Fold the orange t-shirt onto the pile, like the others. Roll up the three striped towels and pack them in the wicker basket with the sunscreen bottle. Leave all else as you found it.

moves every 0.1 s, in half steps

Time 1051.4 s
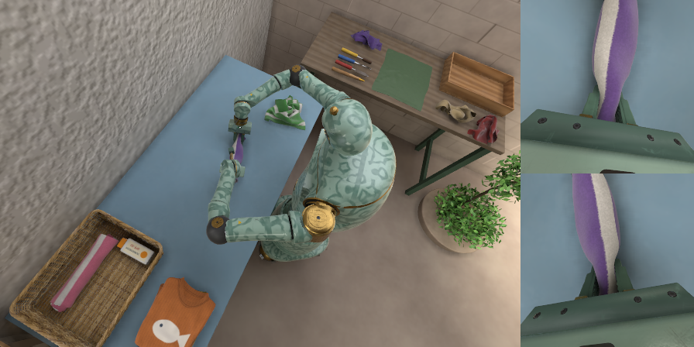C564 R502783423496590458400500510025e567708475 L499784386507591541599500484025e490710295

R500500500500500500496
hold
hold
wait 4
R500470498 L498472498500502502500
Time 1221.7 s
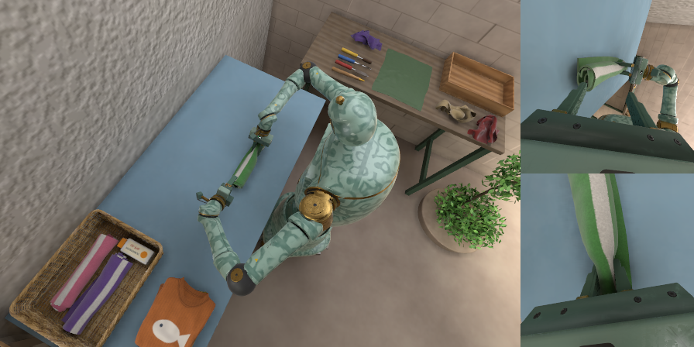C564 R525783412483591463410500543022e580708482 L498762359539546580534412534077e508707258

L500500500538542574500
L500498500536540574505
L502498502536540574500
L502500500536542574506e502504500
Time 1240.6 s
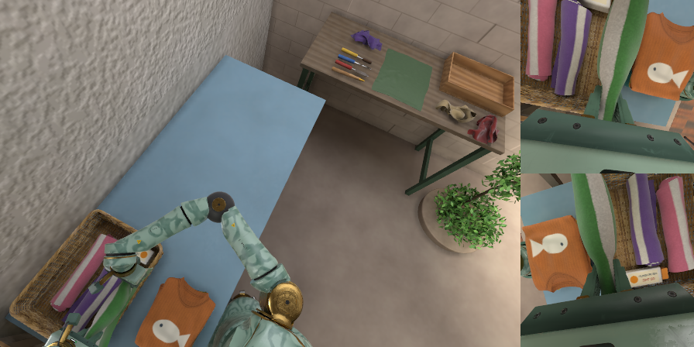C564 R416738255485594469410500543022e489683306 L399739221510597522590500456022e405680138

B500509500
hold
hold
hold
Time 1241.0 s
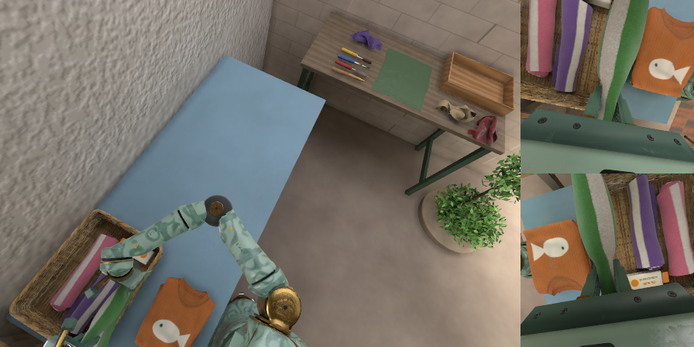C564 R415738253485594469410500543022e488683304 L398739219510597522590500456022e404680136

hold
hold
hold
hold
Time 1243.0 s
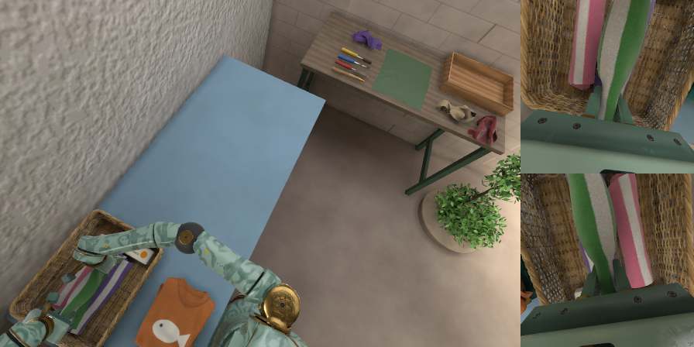C564 R384757268476596483411485543022e469694286 L368757234496597523589514457021e408693160

R528518486496500492500 L526518486496500494500
R528516486496500492500 L526518488496500492500
R526516488496500492500 L526518486496500492500
R526520488496500490500 L526518486496500490500
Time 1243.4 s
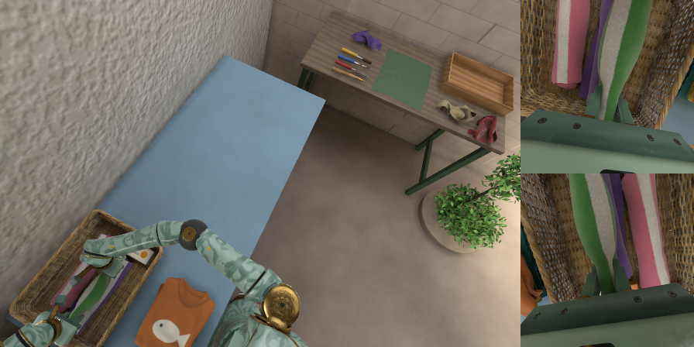C564 R390761265482596480410492544022e471695288 L373762231501598521590508456021e407695157

R526522486496500490500 L526520488496500490500
R526522488496500490500 L524520488494500490500
R524520490494500490500 L524520488494500490500
R524520488494500490500 L526520488496500490500
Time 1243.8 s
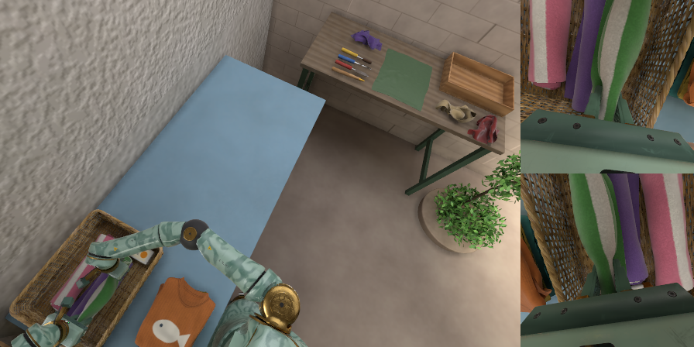C564 R395766263488597477410499544022e471698289 L378766228508598517590501456021e406697156

R524520488496500490500 L524520488496500490500
R520520490496500492500 L518520490496500492500
R514518494498500494500 L514520494496502494500
R510516496498500496500 L510518494
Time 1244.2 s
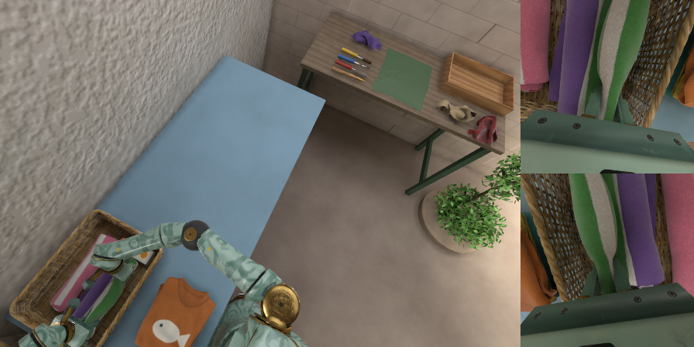C564 R399771261495596474410507544022e472700289 L382771226515598514590493456021e407700156

R510518494498500496500 L510516494498500496500
R512518494498500496500 L510518494498500496500
R510518496498500496500 L510518496498500496500
R506518498 L508518496498500496500
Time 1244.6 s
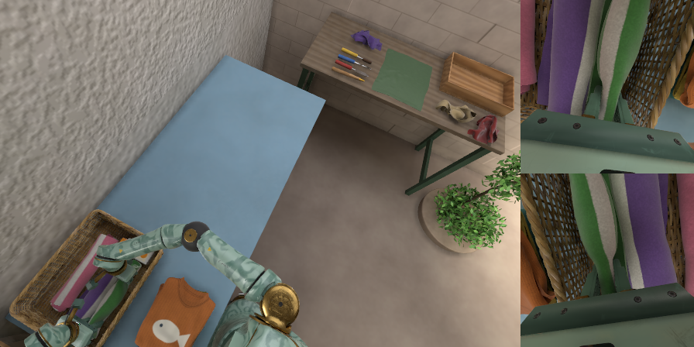C564 R401775260497596473411510544022e472703288 L384775225517598513589490456021e407702156

R504518498498500498500 L506518498
R504518498 L504520498498500498500
R502516498500498498500 L502518498
R498510502 L496510502500500500500
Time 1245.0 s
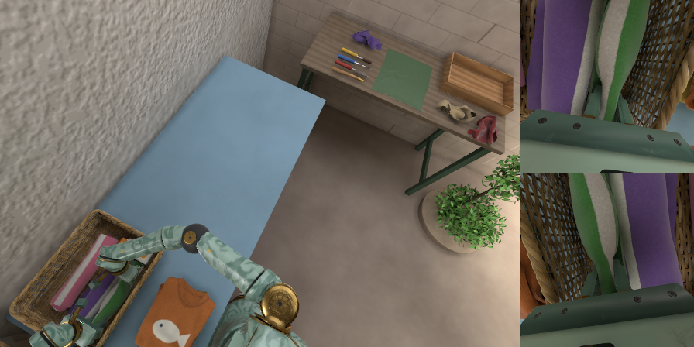C564 R402779260499596472411512543022e471705287 L385780225519597512589488456021e408705158

R492504504502500502500 L490502504502500502500
R488502506502500504500 L488502506502500504500
R488502506502500504500 L488502506502500504500
R492500504
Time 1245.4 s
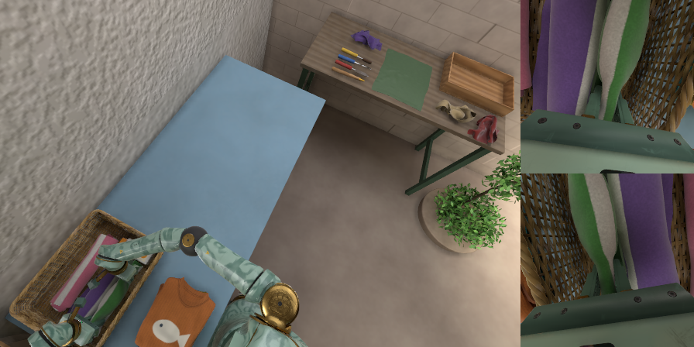C564 R400780261497596473410510543022e470706285 L383780226517598513589490456021e409706159

L498500500500500502500
hold
hold
R496500502 L496498502
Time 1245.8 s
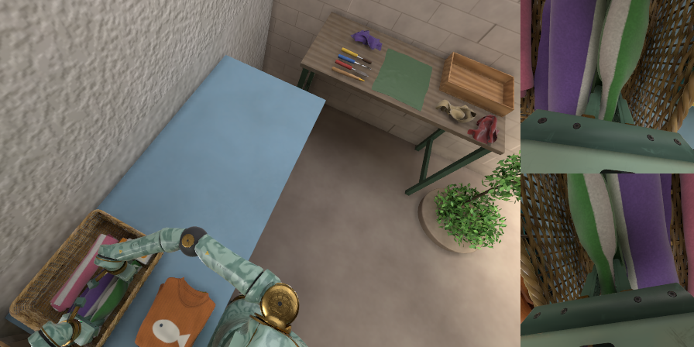C564 R399780261497596473410509544022e470706285 L382781226516598513589491456021e409706159

R492500504 L492498504
R492498504 L492500504
R492498504500500502510 L492500504500500500508
R496498502502500502507 L496498502
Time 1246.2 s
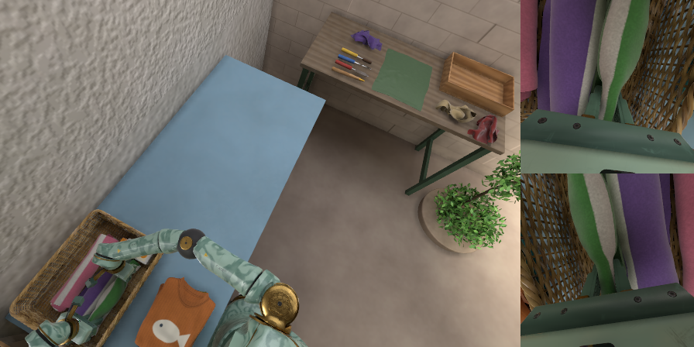C564 R397780262496596473410509544028e469706283 L381780227517598513589491456029e410706162

R500498500
R500498500500500500500
R500498500500500500509 L500498500500500502510
L500498500
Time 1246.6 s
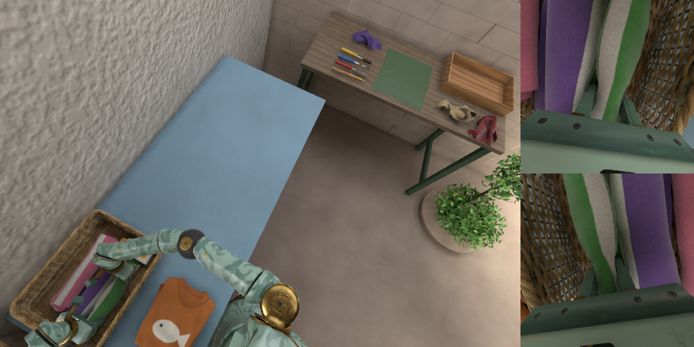C564 R397780262496596473410508544031e469706283 L380780227516598513589491456039e410706162

R502498498500500500500
R502498498
hold
hold
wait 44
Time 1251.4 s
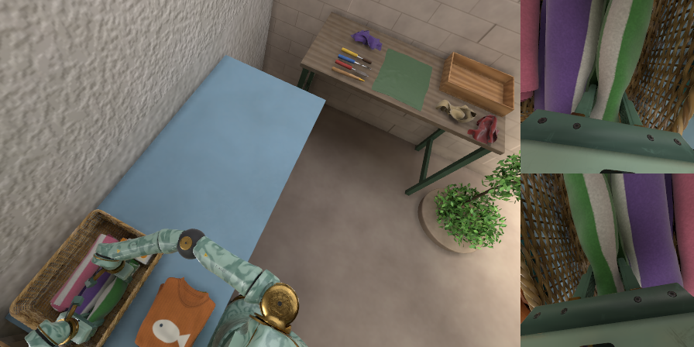C564 R397780262496596473410509544038e469706283 L380780227516598513589492456039e410706162

R502498500500500500510 L502498500500500500509
L502496500
hold
L500498498
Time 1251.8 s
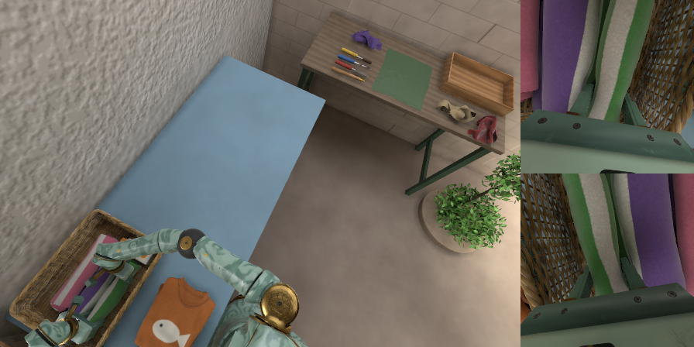C564 R397779262496596473410509544048e469706283 L380780227516598513589492456048e409706162

R500496500500500500504 L500498498500500500504
R502490498 L502490498
R504484498500500502504 L504484498502500500504
R504482498 L504482498502500502500
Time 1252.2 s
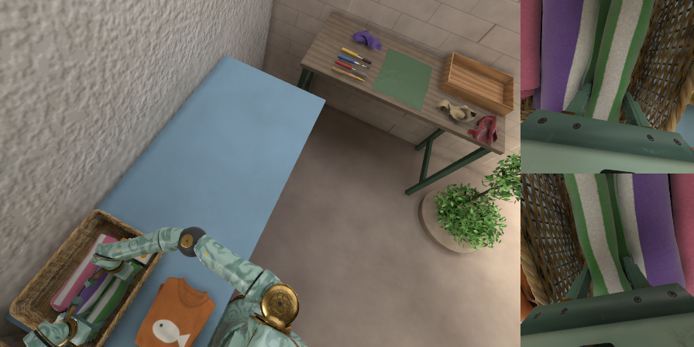C564 R398777262495596473410508544056e470705285 L381778227516598514589492456056e409704160

R502480498502500502504 L502480500500500502504
R502480500 L502480500
R504480500 L504480498
R504476498500500502500 L504474498502500502500
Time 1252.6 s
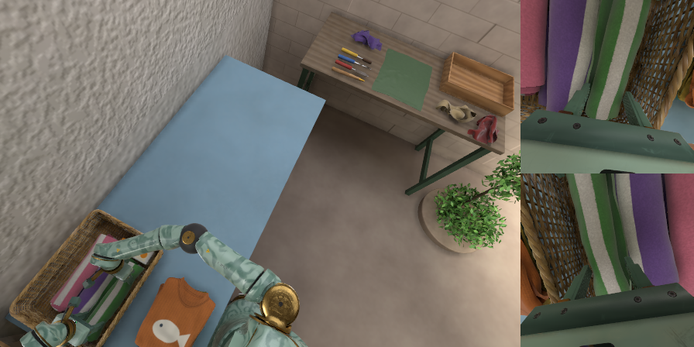C564 R398773261495596474410507544060e470702287 L381773227515598514590493456060e408702159

R502470498500500502504 L502470498502500504504
R502466500502500502500 L502468498
R502468498502500502500 L502468500502500502500
R502468500500500504500 L502466500502500502500
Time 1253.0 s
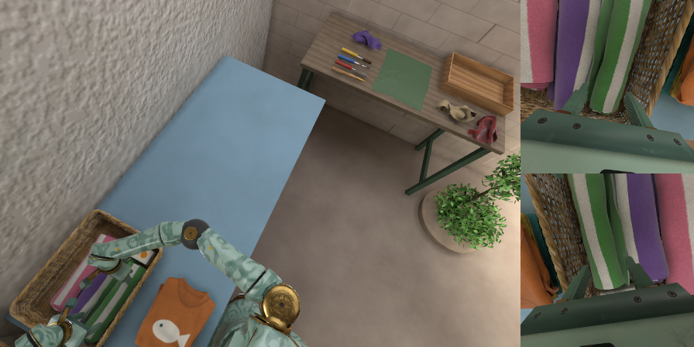C564 R398766261493597475410504544064e472698289 L381767227512598516590496456064e406697156

R504466500 L502466496502500502500
R506452506496500504500 L500452494508500500500
R506440512492500508500 L496440488514500496503
R508434514490500508500 L494432486516500494500
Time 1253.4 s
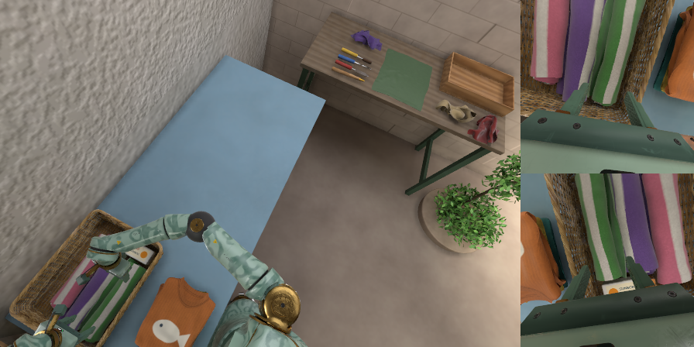C564 R399755263488595471410502544064e476693294 L381755225513596523590498456067e404692149

R510434514488500508500 L496434486516500494500
R508432514488500508500 L494434486516500496500
R508438514490500508500 L496438486514500496500
R506462508 L498462492508500496500
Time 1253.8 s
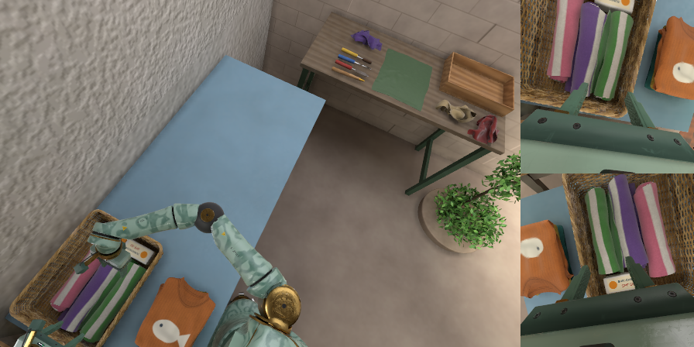C564 R401741266482592464410500544064e482688300 L379742222516593533590500456067e403688140

R504488502498500502500 L500488498
hold
R500500500
R504496500500500500508 L504496496502500500505
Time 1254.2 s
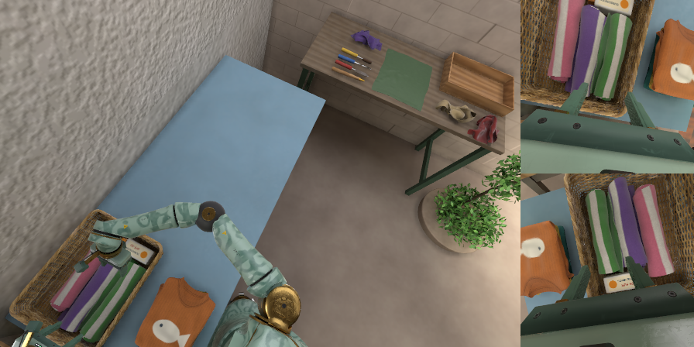C564 R401741267482591464410499544069e483688300 L379741222517593534590500456069e403687140

R524486512496500500500 L510486482504500500500
R546476526494500502506 L516476468504500498506
R556470532494500504500 L520468462506500498500
R556468532494500504506 L520468460506500496507
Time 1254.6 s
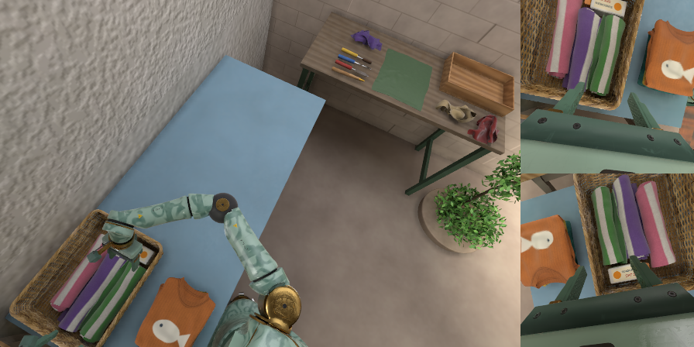C564 R411736272480590460410499544084e492686307 L383736215517591538590501456085e403686131

R554470530494500502500 L518472460506500496500
R554472532492500502507 L518472460506500496506
R554470532492500502500 L520470462504500496500
R556468532494498502506 L520470462504500496506
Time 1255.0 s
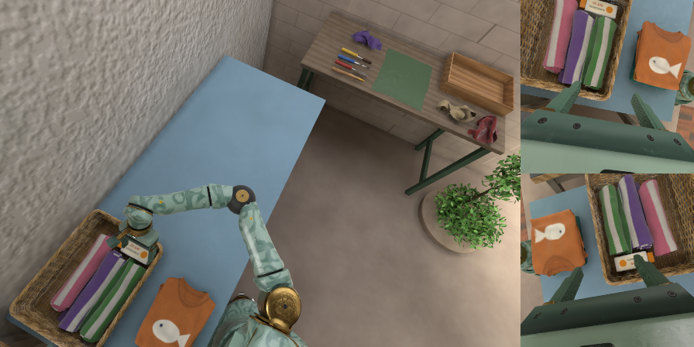C564 R422729280478587456410499544097e505685314 L387730207520589541590500456097e404685119

R556470532494498502500 L520470460506500496500
R554472530492500502506 L520470460506502496507
R554470530492500502500 L520470460504502496500
R556470532494500502507 L518470462504500496506
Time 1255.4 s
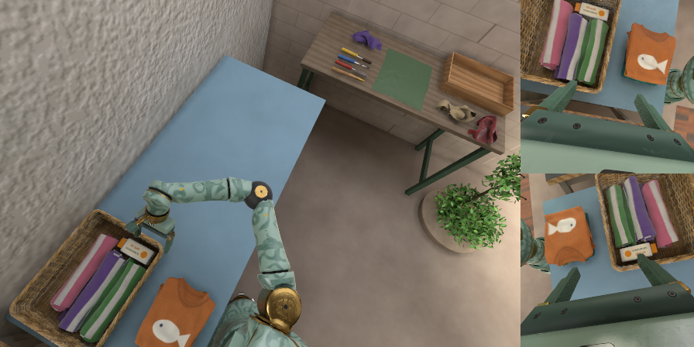C564 R434723287476584451410499544110e518685318 L391723198522587545590500456110e407684109

R554470532494500502500 L518470462506500496500
R550472530494500502500 L518472462506500498500
R532482518 L512484476
hold
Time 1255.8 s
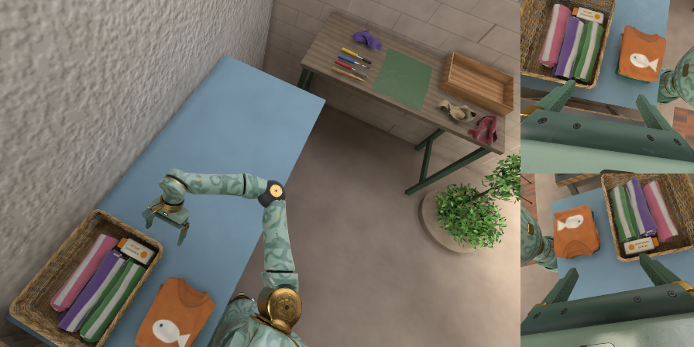C564 R443718292474582449410499544110e529685319 L394719192522585548590501456110e410683100

hold
hold
hold
hold
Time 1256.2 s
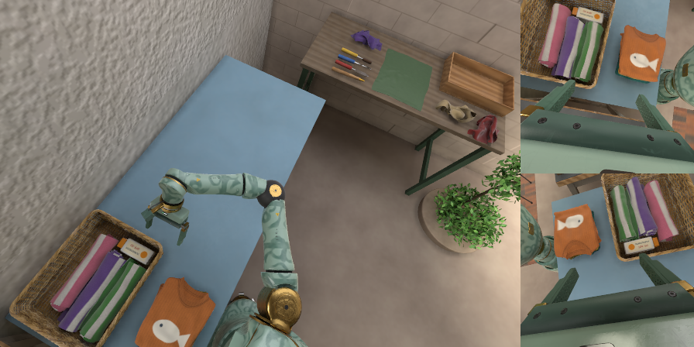C564 R443718292475582449410500544110e529685319 L394719192523585548590500456110e410683101

hold
hold
hold
hold
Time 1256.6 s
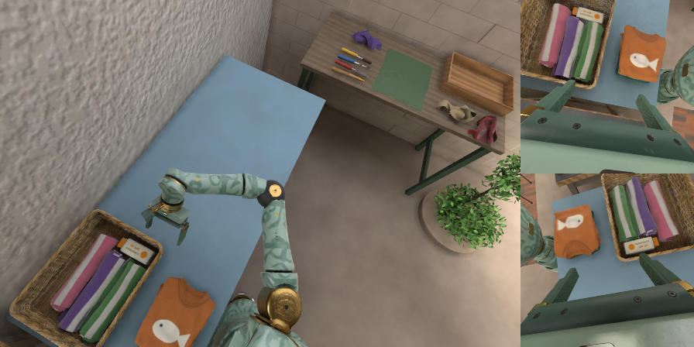C564 R443718292475582449410500544110e529685319 L394719192523585548590500456110e410683101

hold
hold
hold
hold
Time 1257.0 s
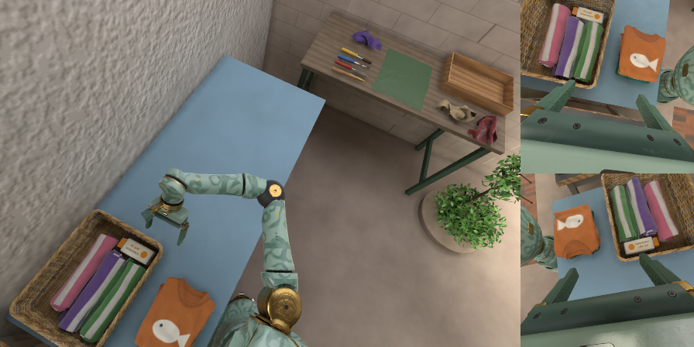C564 R443718292475582449410500544110e529685319 L394719192523585548590500456110e410683101

done
